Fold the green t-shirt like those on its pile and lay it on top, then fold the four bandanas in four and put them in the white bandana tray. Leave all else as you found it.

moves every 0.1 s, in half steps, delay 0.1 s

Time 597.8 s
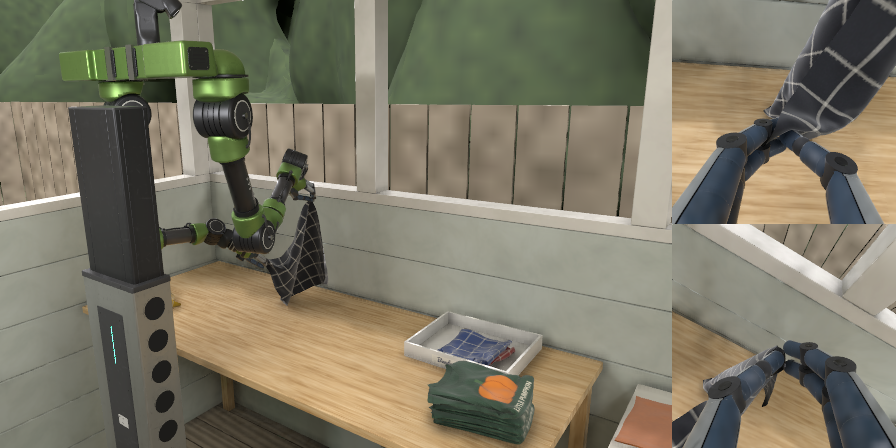C514 R475600755544558569589461476000t500491647i512508648m488506648e438607645 L428658747545567559577503437000t500504645i512496648m488497646e322609672

R545502458506522523500 L479438509497506510500
R540504454504522522500 L478436511499506511500
R537506447504522522500 L478436511499506511500
R534506444502524522500 L480436512499506511500
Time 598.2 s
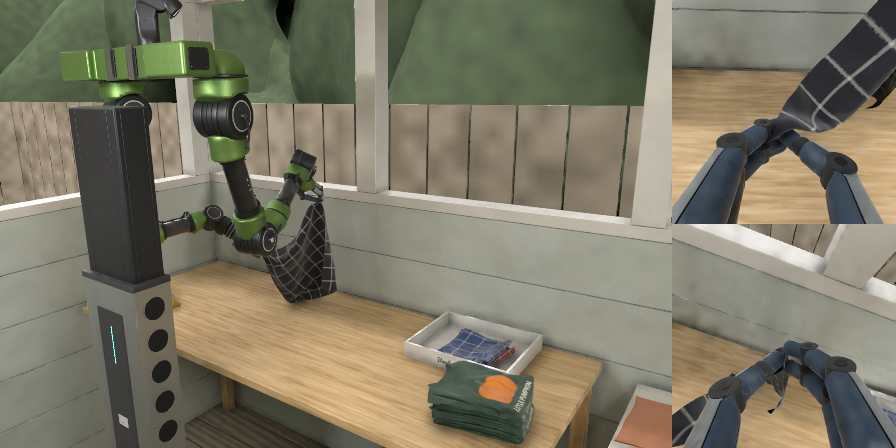C514 R482601749544562565590474464000t500491647i512508648m488506648e439607641 L425648748544570556575507434000t500504645i512496648m488497646e323609671

R532510440502524522500 L481436510499506511500
R527510440502522522500 L483438511499506511500
R523512440502522522500 L485440510499506511500
R520512441502522522500 L486442509500508509500
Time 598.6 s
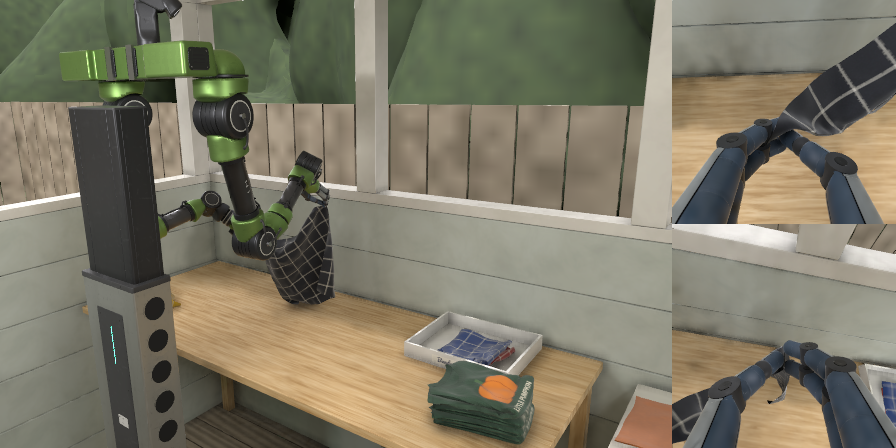C514 R487602739544566560587485453000t500491647i512508648m488506648e438609636 L422639750542573554572510431000t500504645i512496648m488497646e325609672

R517510443502522522500 L489444508500508509500
R515510447501520519500 L493446510498508508500
R511510449501518519500 L496448512497508510500
R509512453501518519500 L500452513497508510500
